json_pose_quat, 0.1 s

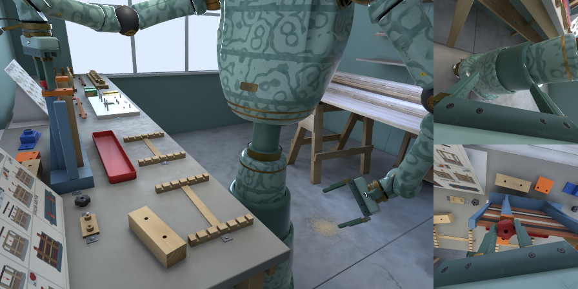R 538 -401 1104, 0 0 -100, 3 -100 0, 36. L -6 276 739, 30 -72 -62, -45 -68 58, 110. Base. Camera 814 428 1258, -72 -58 -39, -64 77 4
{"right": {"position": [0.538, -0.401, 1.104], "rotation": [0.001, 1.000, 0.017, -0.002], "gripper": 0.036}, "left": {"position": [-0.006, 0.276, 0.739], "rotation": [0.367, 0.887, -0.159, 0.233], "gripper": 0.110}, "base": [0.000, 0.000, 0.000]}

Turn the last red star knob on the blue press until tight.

{"right": {"position": [0.536, -0.400, 1.103], "rotation": [0.004, 0.975, -0.220, 0.001], "gripper": 0.027}, "left": {"position": [-0.007, 0.276, 0.739]}}
